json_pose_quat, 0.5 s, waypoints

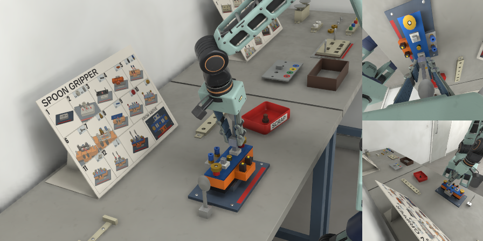R 414 34 128, -7 -33 -94, 98 -22 0, 23. Base. Camera 122 1139 814, 32 -82 -48, -94 -32 -8
{"arm": {"position": [0.414, 0.034, 0.128], "rotation": [0.108, 0.769, 0.616, -0.134], "gripper": 0.023}, "base": [0.000, 0.000, 0.000]}

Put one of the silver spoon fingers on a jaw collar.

{"arm": {"position": [0.413, 0.033, 0.118], "gripper": 0.015}}
